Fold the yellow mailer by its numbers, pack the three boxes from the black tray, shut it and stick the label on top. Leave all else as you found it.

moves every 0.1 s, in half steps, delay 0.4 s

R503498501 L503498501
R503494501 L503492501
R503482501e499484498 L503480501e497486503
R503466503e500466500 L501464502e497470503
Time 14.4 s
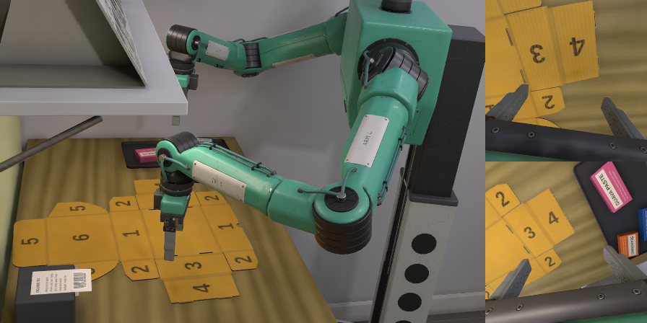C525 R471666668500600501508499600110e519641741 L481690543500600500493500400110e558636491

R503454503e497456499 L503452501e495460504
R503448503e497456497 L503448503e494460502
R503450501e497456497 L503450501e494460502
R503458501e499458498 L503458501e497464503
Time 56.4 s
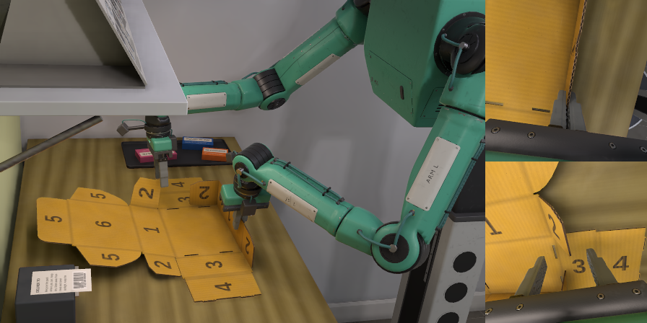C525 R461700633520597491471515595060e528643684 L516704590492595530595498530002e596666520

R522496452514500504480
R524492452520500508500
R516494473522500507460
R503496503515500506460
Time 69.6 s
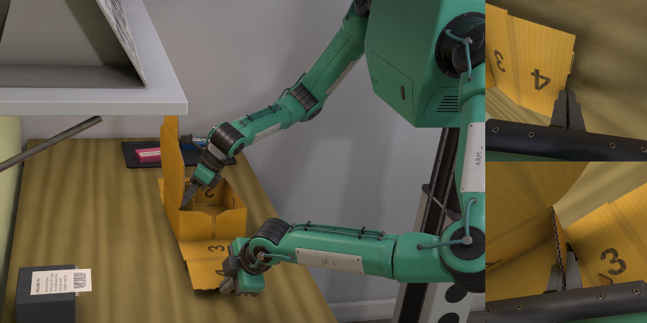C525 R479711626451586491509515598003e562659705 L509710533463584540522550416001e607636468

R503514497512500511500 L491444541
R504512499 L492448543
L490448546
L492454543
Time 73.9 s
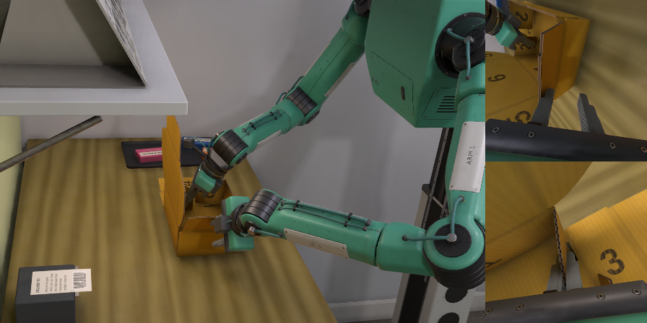C525 R479712626447585506509499600003e560661699 L502688558460567562517572433050e598637472

L493528541485502494480
L493524536483502493500
L493516534477502493465
L495520529468500492500e443500545
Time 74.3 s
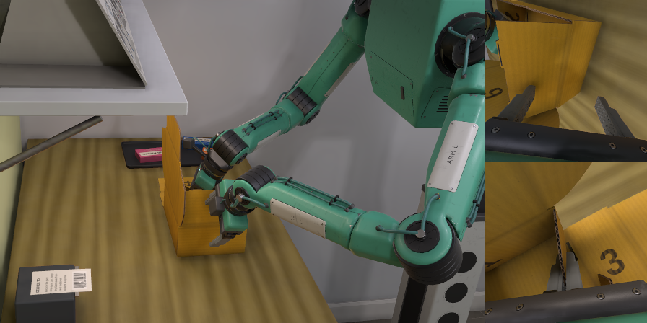C525 R479712625447585506509499600003e560661699 L499690568462577551519560422095e589641481

L497524522459500493493
L499528509456498494500
L501530497454498495494
L504532486456500490500
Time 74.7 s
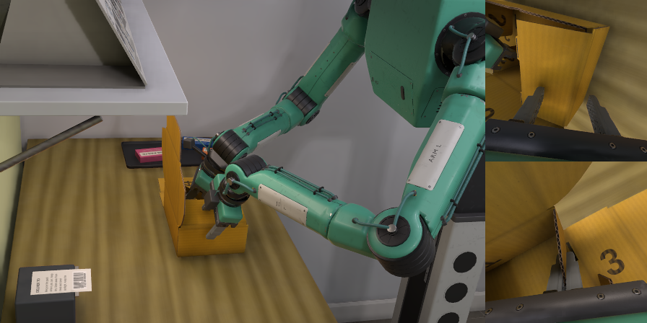C525 R479712625447585506509499600003e560661699 L497695576467586539521547414058e579643490

L506532481461500486500
L506518485476500491500
hold
hold
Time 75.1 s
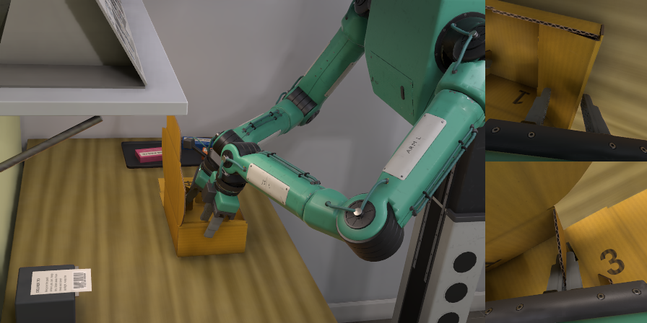C525 R479712625447585506509499600003e560661699 L497701577471595508524515404045e568643501

L502500499
L502502499499500498500
L503516501501500496500
L502532506502500493500
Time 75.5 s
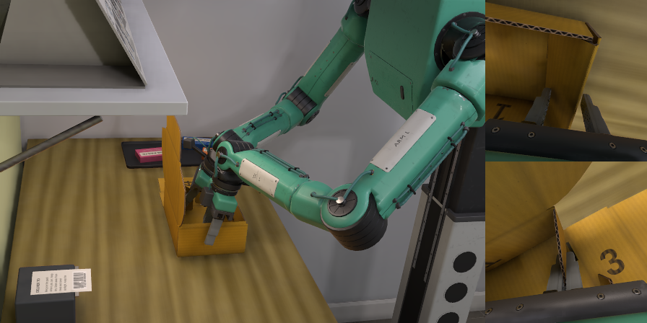C525 R479712625447585506509499600003e560661699 L497705575476597494524500403046e566642504

L502538506503500490500
L502536506503500490500e493502515
L501524502501500491500e491498511
L500510500502502493484
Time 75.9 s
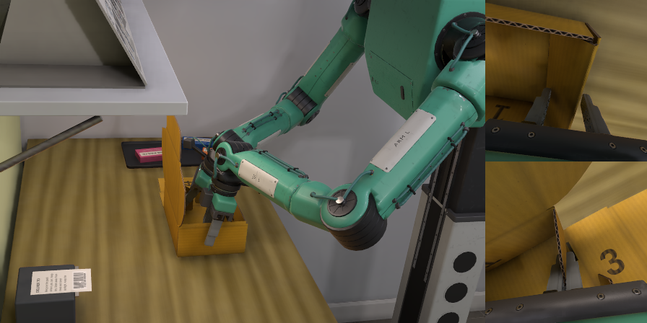C525 R479712625447585506509499600003e560661699 L497707575478597494525500403045e566643505

L502502495
L502500489499500498484
L504500486
L503498490502500499490
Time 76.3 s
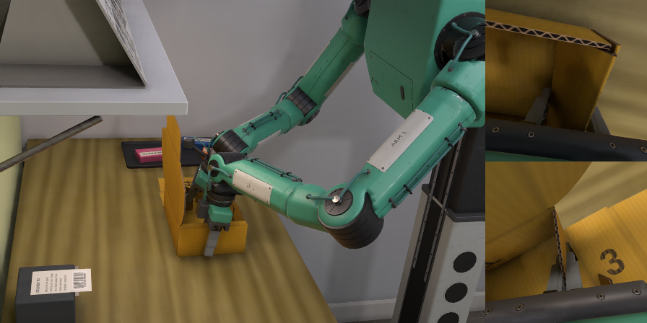C525 R479712625447585506509499600003e560661699 L497714576485599496524500403041e565644508

L502498493502500499490
hold
L501496497
L501496497500500500494
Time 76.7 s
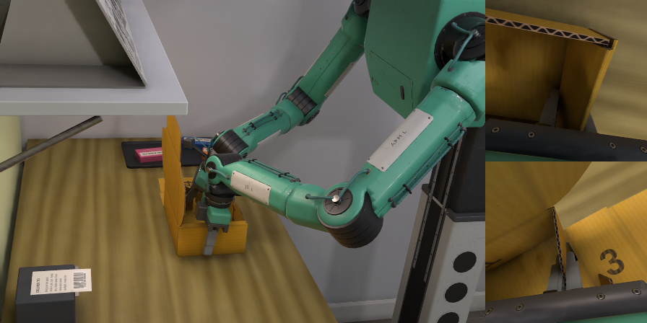C525 R479712625447585506509499600003e560661699 L498714575486599496525499403019e565644507

hold
hold
hold
hold
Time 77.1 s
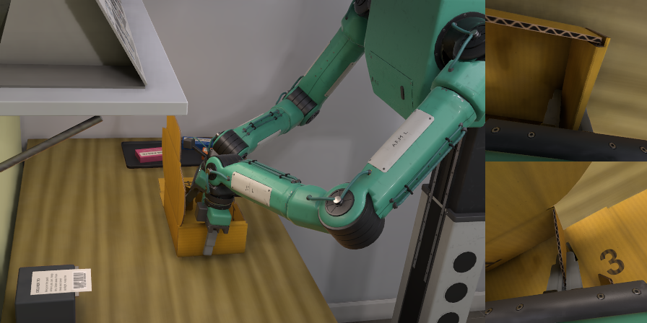C525 R479712625447585506509499600003e560661699 L498714574486599496525500403012e565644507

L496492501496500514500
L494488500495500527500
L492488501492500532503
L489492499493500534500
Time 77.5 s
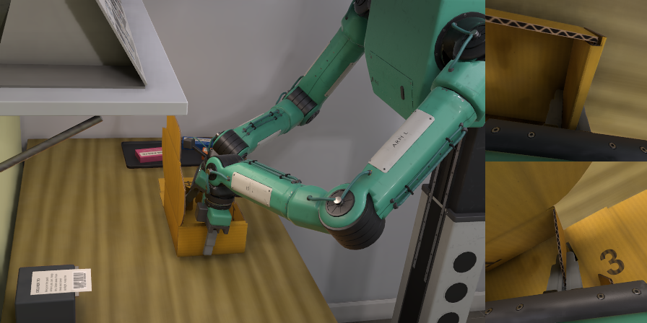C525 R479712625447585505509499600003e560661699 L498714574486599496525500403010e565644506

L493506498493500523497
L497516499498500511500
L501526502500502506497
L501536502
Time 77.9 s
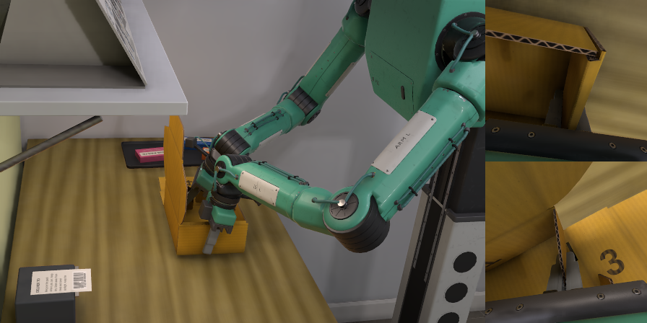C525 R479712626446584506509499600003e560661699 L497712574471595492525500403013e568645504

L501546502499500504500
L501550502
R498502501500500500500 L498500501500500500500
hold
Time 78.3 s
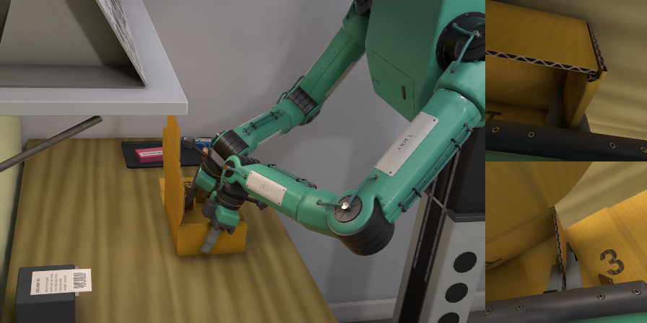C525 R479712626447584506509499600003e560660699 L496712573465593491524500403009e569645504

L496500501501500502504
hold
L504500501500500500497
L504502501
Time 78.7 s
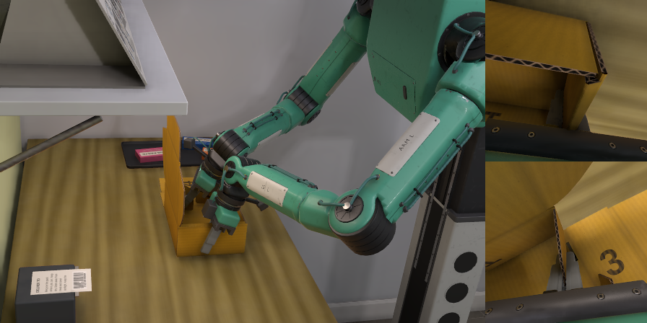C525 R479712626447585506509499600003e559661699 L496712573466593491524499403009e569646504

hold
L506520500499500503497
L511548501499500504500
L511558501499500504500e513516513
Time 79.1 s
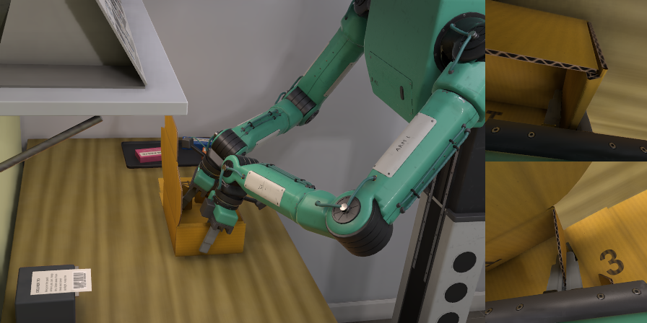C525 R478712626448585506509499600003e559661699 L495712573466594492524500403011e569646504

L513560500e510514511
hold
hold
L513558500501498502504
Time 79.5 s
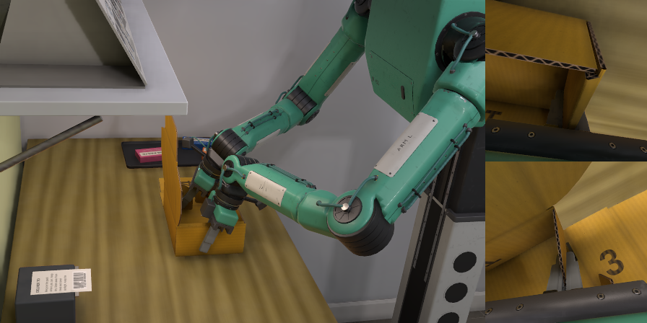C525 R479712626448585506510499600003e559660699 L495712573464593491524500403009e569645505

hold
L510548499499500503497
L509546497
R501502497501500502490 L506530500
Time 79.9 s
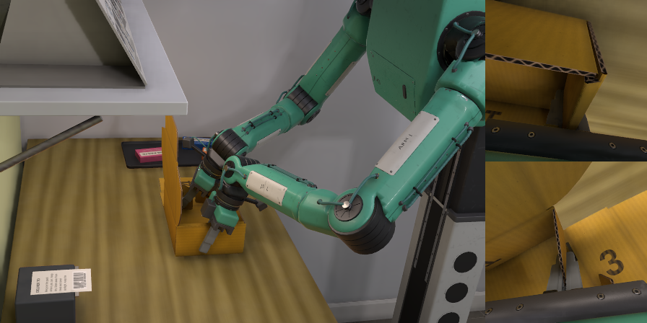C525 R479712626448585506509499600003e559660699 L495712573464593491524500403011e569645505

L503504501497502510500
L499490503
L499490503
R502502499501498502511 L501494504499502509497
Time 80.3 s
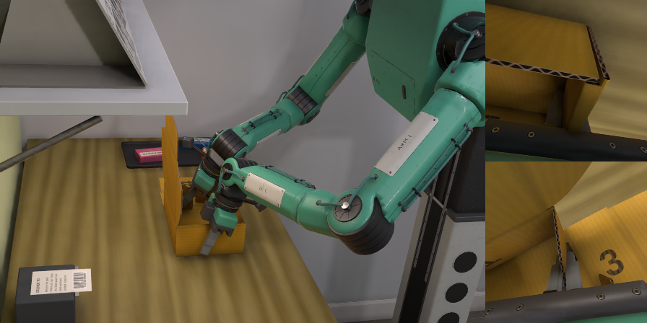C525 R479712626448585506509499600003e559660699 L496714573467594492524500403010e569645505

L501500504
R503500497498498494500 L501504504499500504497
R508490493494498483500
R511480488489498474500
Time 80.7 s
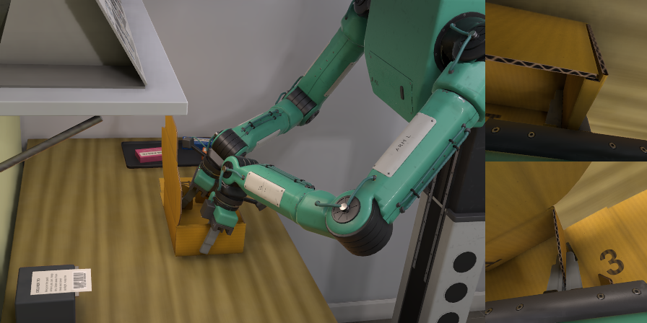C525 R479712626448585506510499599002e560661699 L496713573465593491523500403010e569646504

R514476485488498470500
R511480477488492477515
R503486465486482490500
R498492458484476497518
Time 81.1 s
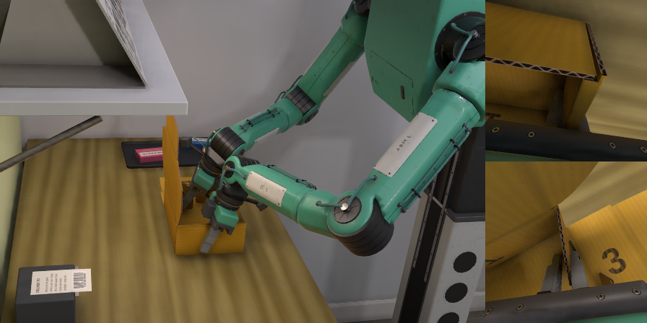C525 R480711625455589503508501600013e557660699 L496712574465593491523500403009e569646505

R496494459483474500500
R489496462485472499500
R478496461487470498500
R479496469489478499500
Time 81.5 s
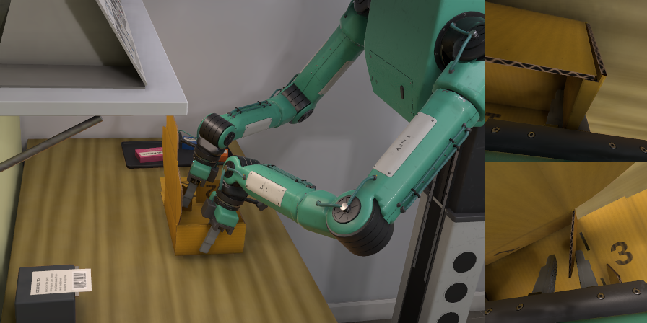C525 R481707619468594490500510599039e555658697 L496712574465593491523500403009e569646505

R491496486494490500500
R505490513
R511472543500500500500
R513458561502500499500 L503504501499500504500
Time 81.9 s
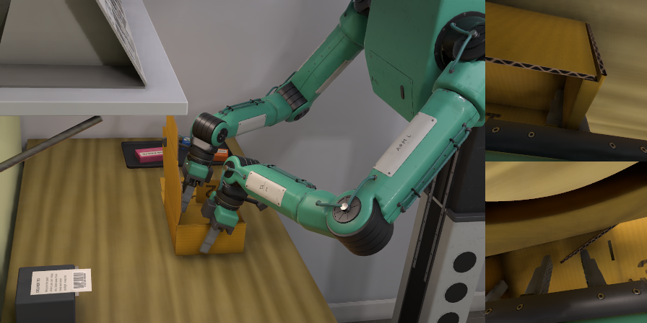C525 R477706610473593474480521596042e550657696 L496713574465593491523500403009e569646505

R510448560503500497500
R507442552507498496500e485470543
R507434544509498495500
R505448551504500494500
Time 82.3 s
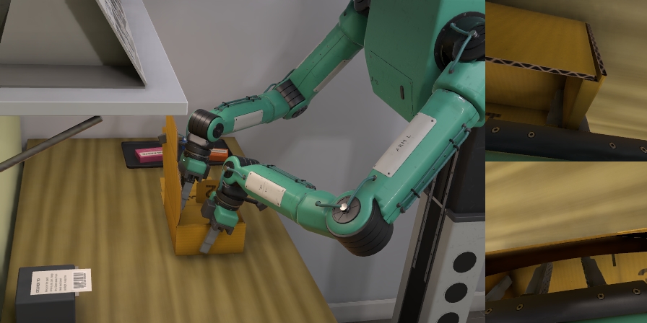C525 R478702615474593472478522595042e552654703 L496713574465593492523500403009e569646505

R500480568496500495500
R494502582488500496464
R494506587484500495500
R494506587484500497500
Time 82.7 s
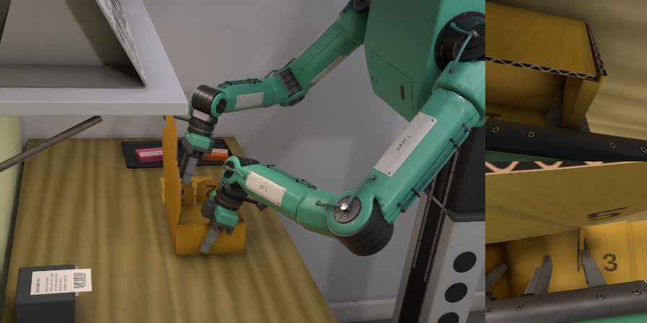C525 R479689626477594476477519595042e550648713 L496713574465593492522500403009e569646504

R495506584484500497500
R495506584484500497500
R495504584486500496500
R497502565489500498500
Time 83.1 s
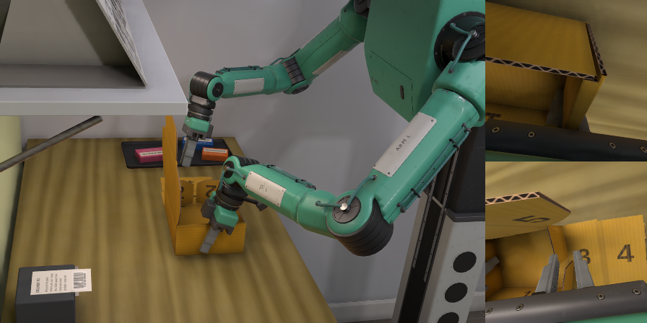C525 R478689644481593467478528593003e557642727 L496713574465593492522500403009e569646504

R498500530
hold
hold
hold
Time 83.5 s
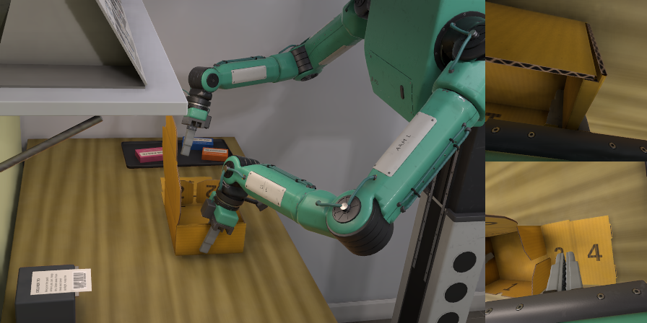C525 R476690663483589457479539590003e564636738 L496713574465593492522500403009e569645504

hold
hold
hold
hold
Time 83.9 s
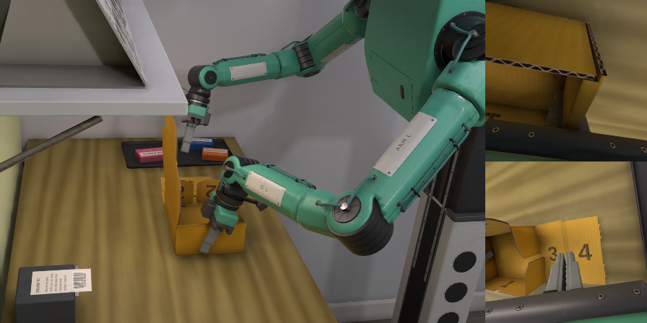C525 R476690665483588456479541589003e565636738 L496713574465593492522500403009e569645504

R498506530486500496500
R494516561474502492500 L503504501501498504500
R492540568481502494500 L502504499511498507500
R491562554491500499500 L504504499520498510500
R496578525 L504504494527498510500
R502580499 L504504494527500510500e529502469
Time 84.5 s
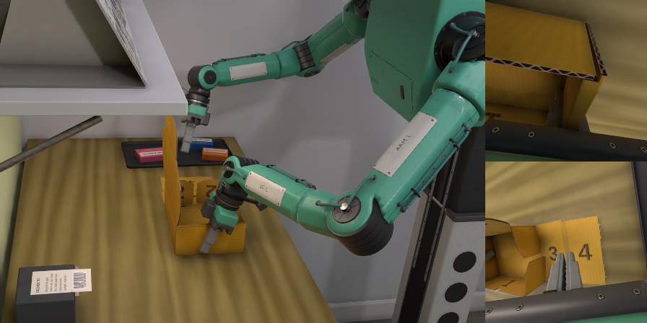C525 R476692669485585450480547586003e567635740 L496713574465593492522500403009e569646504

R504552492 L502504495516500509500
R501514497
hold
R502498499
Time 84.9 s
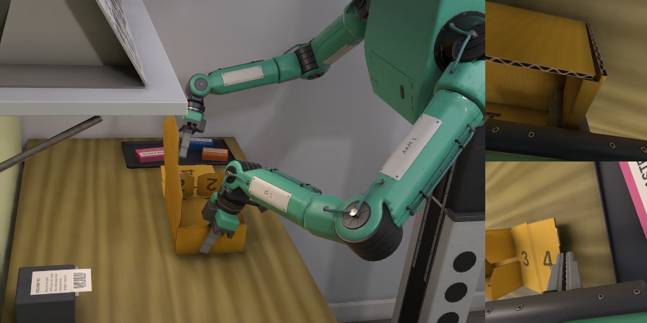C525 R474706679486582444481554582003e568640735 L496713574462592506523516404009e575646498

hold
hold
hold
R501496497
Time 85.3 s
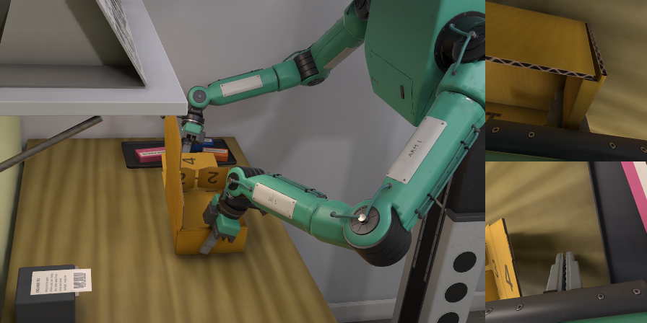C525 R474711678486582444481553583003e568641734 L496712574460591510522521405009e576646497

hold
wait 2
R507490472496500499500 L501506497492500503500
R511482452493500498500 L502506499485500501500
R509486459 L502506499481500500500
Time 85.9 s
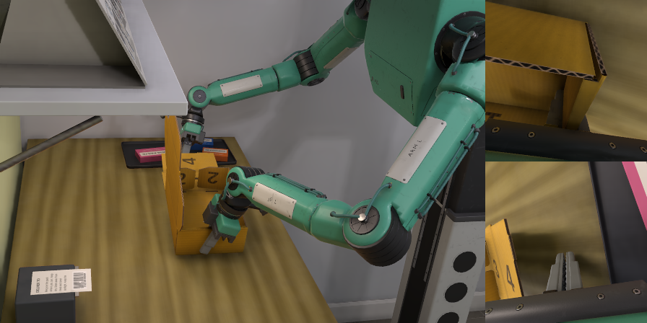C525 R474711678486582444481553583003e568641734 L496712574460591510522521405009e576646497

R506492479 L501504497481498500500
R506496485 L502504499481498500500
R507492483 L502504499481500500500
R508468474
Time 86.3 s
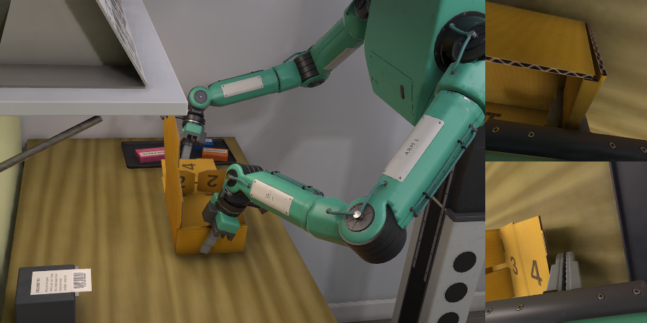C525 R475708671486580442481556581003e568642733 L496713574462593503522512403009e573646500

R511442464
R513432458
R515438452500500500523
R514448449501498497500
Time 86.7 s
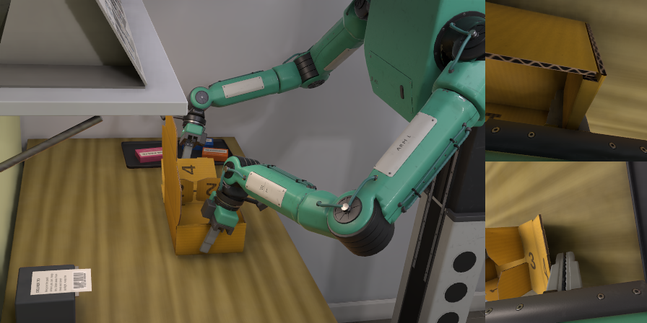C525 R476706667487580442481556581003e568642733 L496713574465593492523500403009e569646504

R513460445504496494540
R513470440505496496540
R517480437504498501533
R517494437503500501500
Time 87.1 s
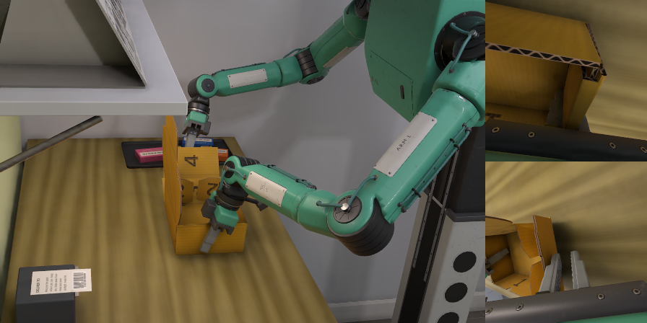C525 R479693658487581442481555581025e566640735 L496713574465593492523501403009e569646504

R517508437500500500515
R515520440496500499500
R515528446493500498500
R510520467
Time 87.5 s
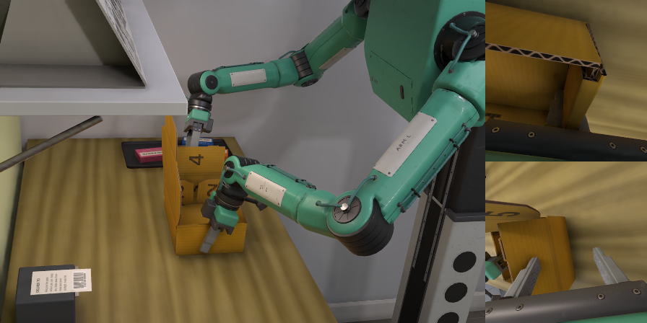C525 R481689644489583445481553583080e562643730 L496713574465593492523501403009e569646504

R506508487
hold
hold
R507504483509500501480
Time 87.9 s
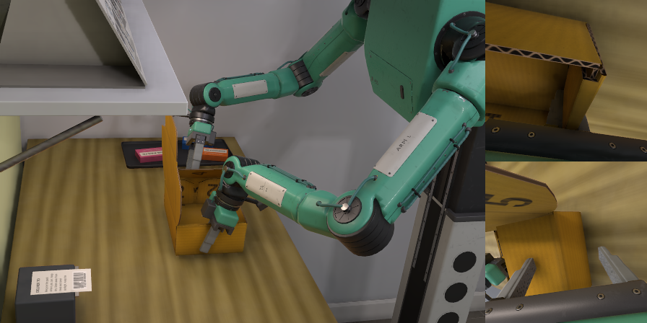C525 R484694634490581442482556581095e562648724 L496713574465593493523501403009e569646504

R510508469520500504463
R510516467531500510500
R507524477541500514490
R503528490543502515500
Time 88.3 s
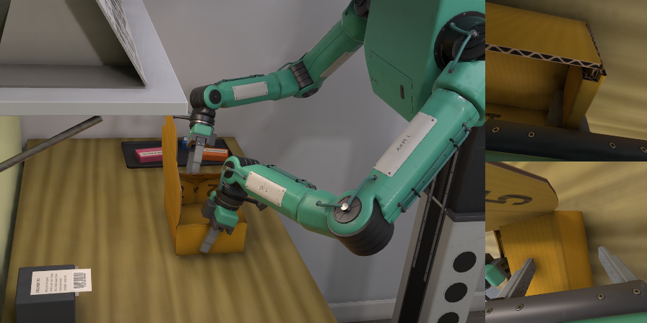C525 R484694633490582444481554582084e561648723 L496713574465593492523501403009e569646504

R501528502543502515494
R498532513544500512500
R498536518540500505500
R500538513527500497500
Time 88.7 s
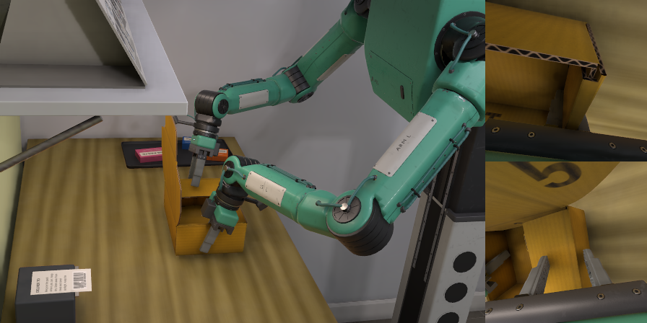C525 R485699628481593468479528594052e556650715 L496713574465593492523500403009e569646505

R503540503513500494500
R504540499506500492500
R504538499503500490500
R502526499503500490500
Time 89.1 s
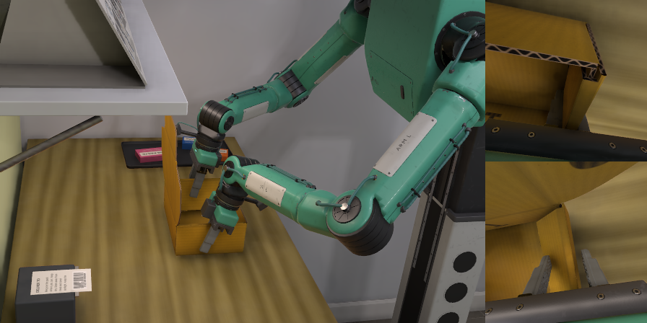C525 R484706630477597494478501598046e552652709 L496713574465593492523500403009e569646505

R503512501501500491484
R501504504
R501502508501500497470
R498500513502500499500
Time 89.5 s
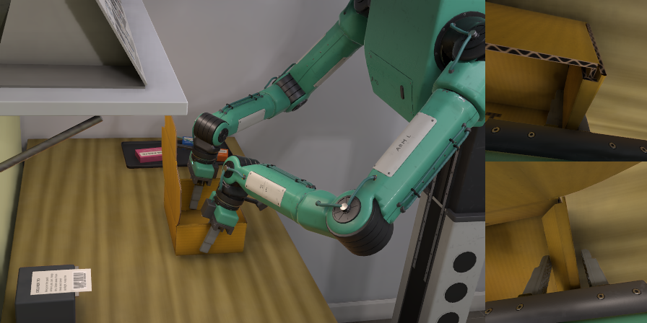C525 R485713630484599497478500598046e551653705 L496713574465593492523500403009e569646505

R499504511505500502490
R501502508507500502490
R500500506
hold
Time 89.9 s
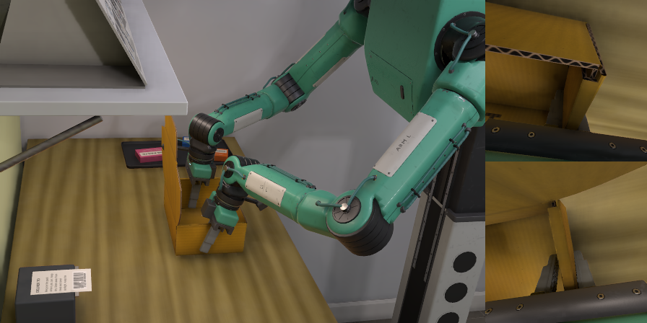C525 R484713631487599494478503598021e550653705 L496713574465593492523500403009e569646505

R501500504
hold
R501500504507500502490
R499500504506500504500
